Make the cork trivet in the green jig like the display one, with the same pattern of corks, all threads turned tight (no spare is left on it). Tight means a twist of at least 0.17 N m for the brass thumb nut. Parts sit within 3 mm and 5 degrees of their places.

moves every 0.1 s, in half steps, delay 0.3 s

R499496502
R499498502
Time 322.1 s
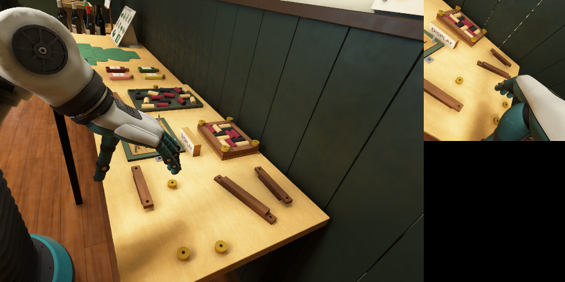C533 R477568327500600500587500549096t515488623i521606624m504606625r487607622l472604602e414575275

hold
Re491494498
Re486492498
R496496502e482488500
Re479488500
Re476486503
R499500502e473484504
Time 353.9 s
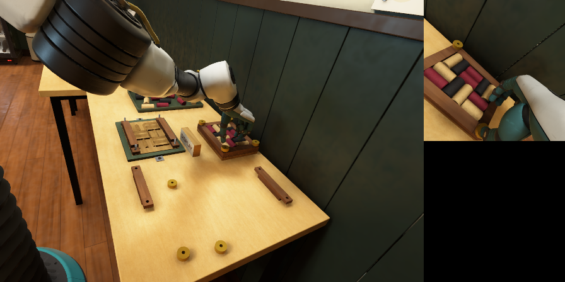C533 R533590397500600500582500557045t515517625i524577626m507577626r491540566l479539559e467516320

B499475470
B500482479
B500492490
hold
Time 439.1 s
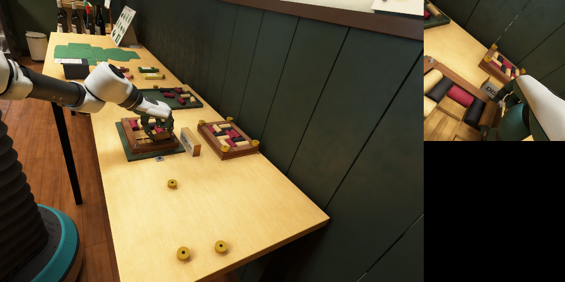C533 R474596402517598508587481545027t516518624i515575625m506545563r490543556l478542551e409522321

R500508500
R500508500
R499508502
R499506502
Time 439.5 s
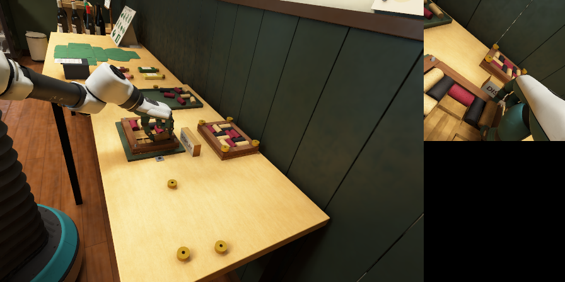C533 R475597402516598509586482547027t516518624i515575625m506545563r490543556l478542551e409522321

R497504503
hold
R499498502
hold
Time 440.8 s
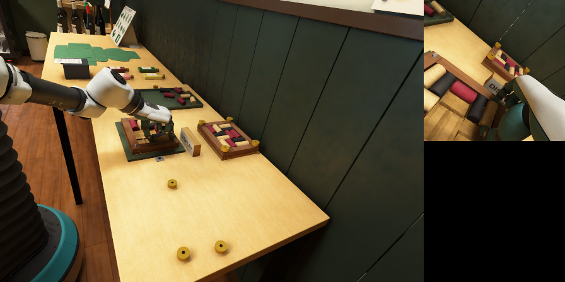C533 R475599401516598509586482547029t516517624i515577625m506545563r490543556l478542551e408523322

Rt499497500m500498508r500498507l501498506
R500492503m500500506l501500503
R502472504m500501504r500500504l500500503
R506452508499502502500t500501500r500500502l500500502
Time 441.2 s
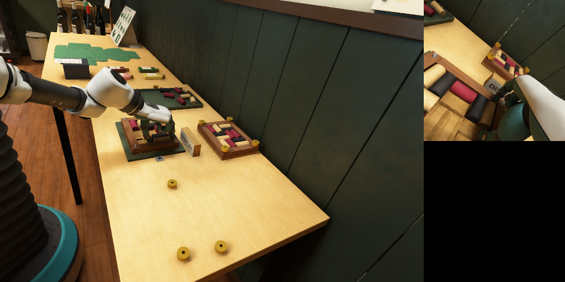C533 R475599401516598509586482547038t515510624i515583625m506543568r490541559l478540554e408523322

R521450525497510503500r500500502
R541464545495518509500m500500501r500500502
R558480562494526513500r500500502l501500501
R564492570493528515500
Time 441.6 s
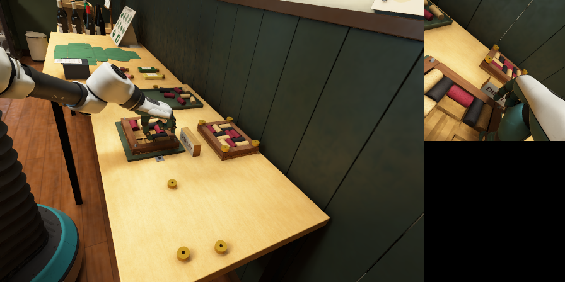C533 R475594402516598509586482547039t515510624i515584625m506544573r490541564l478540558e412519321

R569498573493530515500
R569498573494530516500l500499501
R560496566496526515500
R533496541498516509500
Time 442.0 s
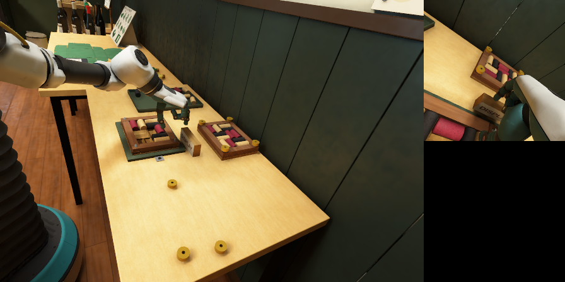C533 R487590413508600503595492531038t515510624i515584625m506544574r490540566l479540559e414531343

hold
hold
R497496497
R498496499
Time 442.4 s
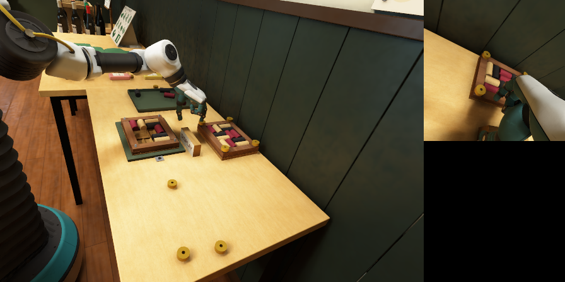C533 R497590424499600500598501518038t515510624i515584625m506544574r490540566l478539560e415534362

hold
B503499506
B511497520
B521495537
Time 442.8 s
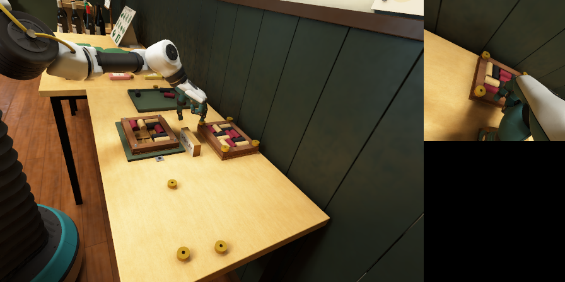C533 R497590424499600500598501517038t515510624i515584625m506544574r490540566l478539560e415534362

B529493552
B534492562
B536492565
B535493563
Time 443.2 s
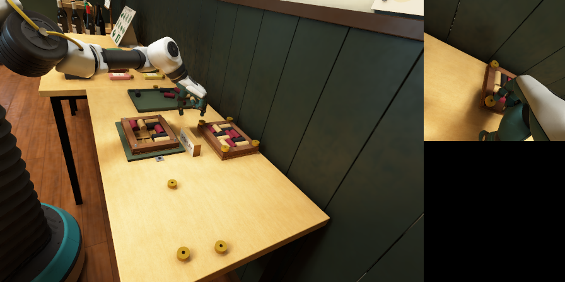C533 R496589441500600500597500525038t515510624i515584625m506544574r490540566l478539560e421534379

B529494553
B521495540
B512497524
hold
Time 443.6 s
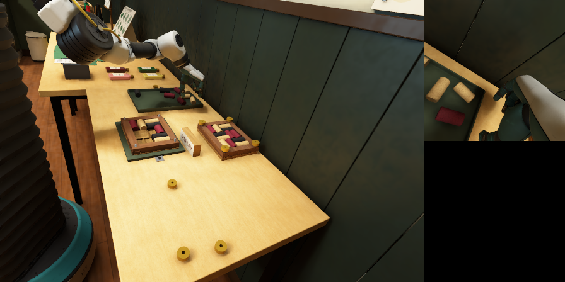C533 R492591483499600500591501541038t515510624i515584625m506544574r490540566l478539560e427534403

hold
hold
hold
hold
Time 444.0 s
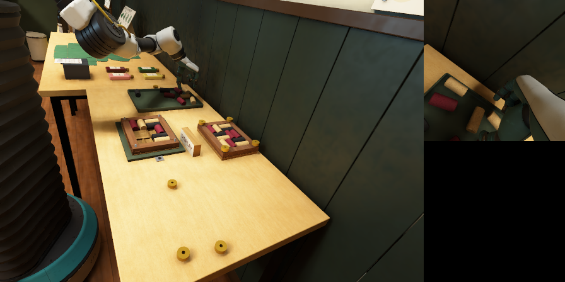C533 R486590502500600499588501548038t515510624i515584625m506544574r490540566l478539560e429534416

hold
hold
hold
hold
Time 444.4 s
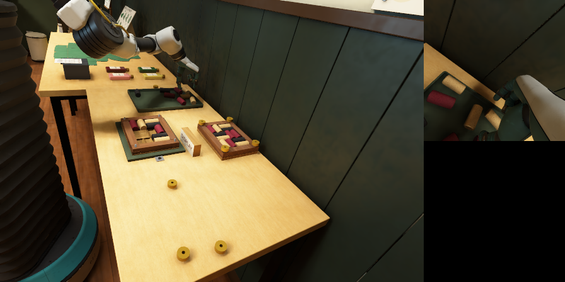C533 R486590500500600500588501548038t515510624i515584625m506544574r490540566l478539560e428534416

R493498502
R489502507
R489520509501498498500
R492534506
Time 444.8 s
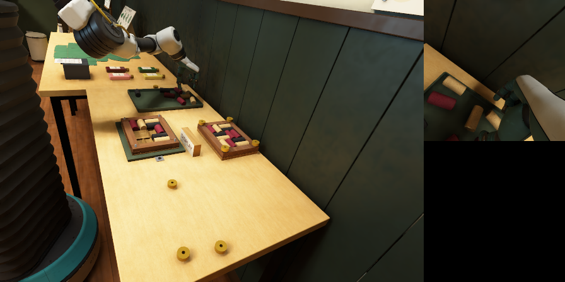C533 R486590501500600500588501548038t515510624i515584625m506544574r490540566l478539560e428534416

R495530503
hold
hold
hold
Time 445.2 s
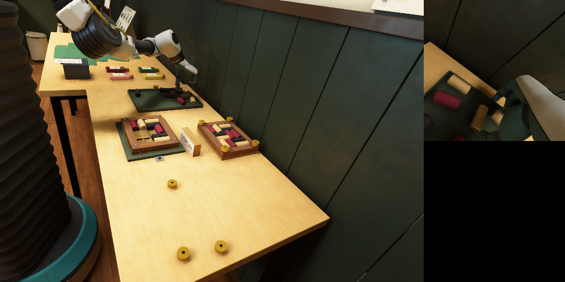C533 R485594502500600500587500548038t515510624i515584625m506544574r490540566l478539560e426535418

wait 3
R497496497
hold
R500496497
hold
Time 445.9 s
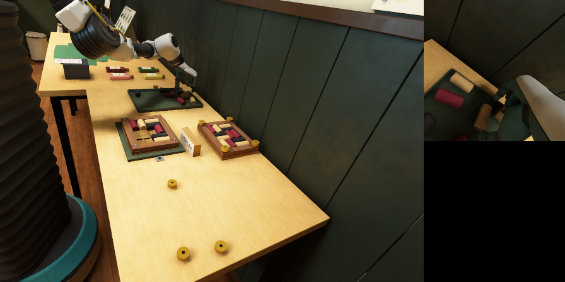C533 R484596502500600500587500548038t515510624i515584625m506544574r490540566l478539560e425536419

R498496499
R497498500t500505500i500494500
R497516500t500501500i500498500
R497532503t500508500i500492500m500500499r500500498l501501499
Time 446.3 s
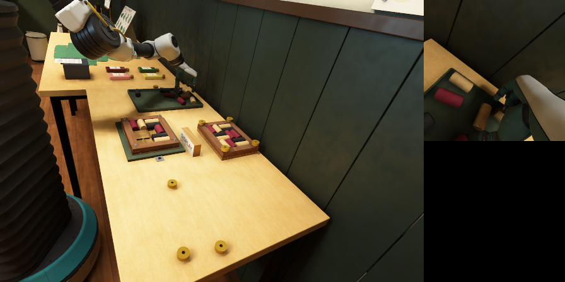C533 R485596502500600500587500548038t515510624i515584625m506544574r490540566l478539560e425536419

R497528503497500500500t500509500i500495500m499500500r501500500l501500500
R499510502498500499500t500504500i500495500
R498500499t500500499m500500501r500500501
Rt501507499i501489499m501500499r499500498l500500498
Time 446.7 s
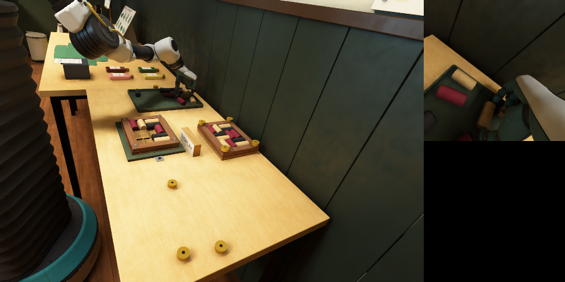C533 R485601503500600500587500548029t515517625i515577626m506544574r490540565l479539559e423537422

Rt501516497i502482496m501500497r499500497
Rt501520496i502480495r500500497l501500497
Ri502482496m500500497r500500497l501501497
R498492499t501522496i502481496m500500497r500500497
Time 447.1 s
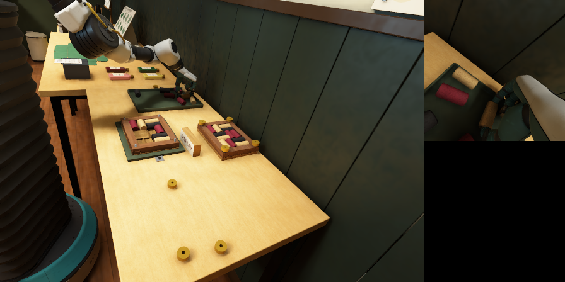C533 R485601503500600500587500548028t515516624i515575625m507543573r490540564l479539558e422537422

R498474499m500500497r500500497l500500498
R497452497500502500500t502521496m500500497r500500497l500500498
R495440488500508500500
R490444471501518498500i503479495m500500497r500501497l500501498
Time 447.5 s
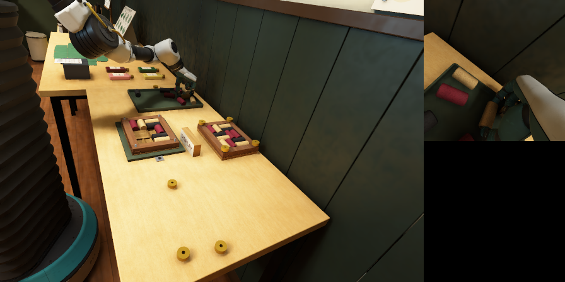C533 R485600503500600500587500548027t515517624i515575625m507544569r490540561l479540555e423537421

R481462439502534494500
R471482413502550491500m500500497r500501498l500501498
R465494389502564491500
R461496381501572490500
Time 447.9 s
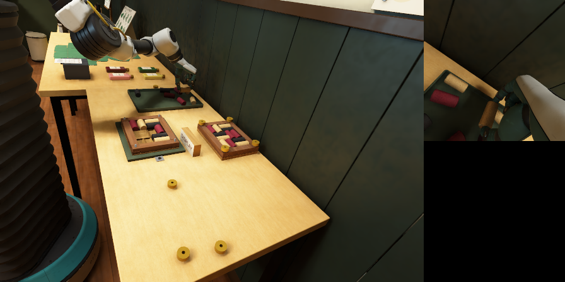C533 R483590497502600501593498538027t515518624i516575625m507544566r490541558l479540553e427536413

R459498374499576489500m500501499r500501499l500501499
R459498374497578487500
R461498373496578489500
R461498376495578491500m500501499r499501499
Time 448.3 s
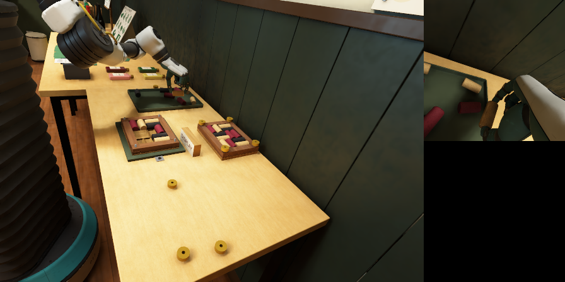C533 R476589475509600499599491492027t515518624i516575625m507544564r490541557l478541551e425537398

R463498385494572492500
R469498403492562494500
R482498441494538495500
R491498474
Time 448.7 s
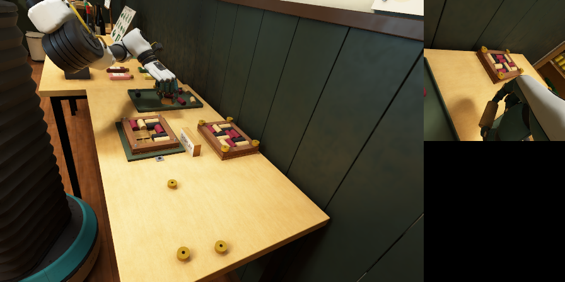C533 R469589450514599492582484445028t515518624i516575625m507545563r490543556l478542551e424537390

hold
hold
hold
hold
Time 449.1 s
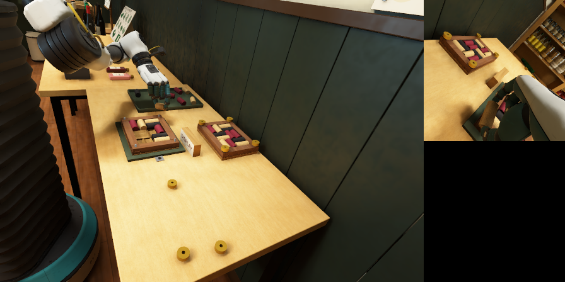C533 R467589442514598487571481432028t515517624i516575625m507545562r490543556l478542551e424536387

R499498502
R499500504
hold
hold
Rt503521496i501479495
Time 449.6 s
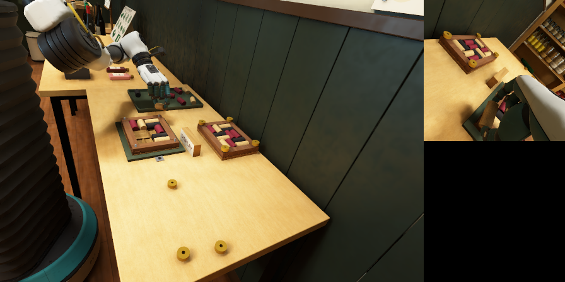C533 R467590442514598487571481432028t515517624i516575625m507545562r490543556l478542551e424536388

hold
hold
B500501496
B500505483
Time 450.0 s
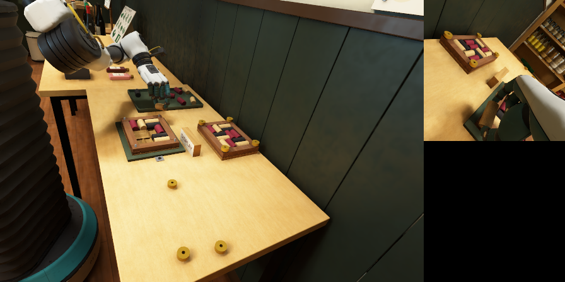C533 R467590442514598487571481432028t516517624i515575625m507545562r490543556l478542551e424537388

B500510466
B500514450
B500517440
Rt500521496 B501518434
